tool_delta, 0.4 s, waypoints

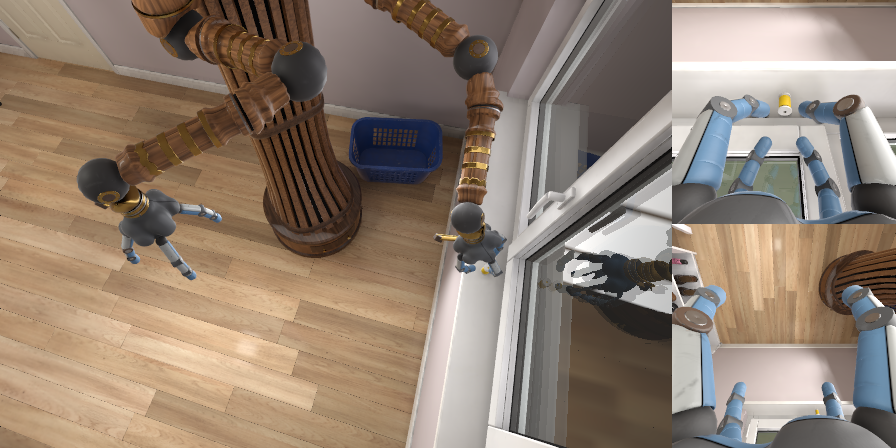R -456 836 338, 0 100 0, 88 0 48, 195, tips 0 -110 179, 109 0 179, 0 109 179, -109 0 179. L 392 1142 362, 39 91 -11, -42 28 86, 63, tips 0 41 179, 41 0 179, 0 -41 179, -41 0 179. Camera 1247, -6 91 40, 100 6 0

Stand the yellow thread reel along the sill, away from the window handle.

R500500500500500500500 L499500545500500500490t500494499i495500500m500505500r505500500
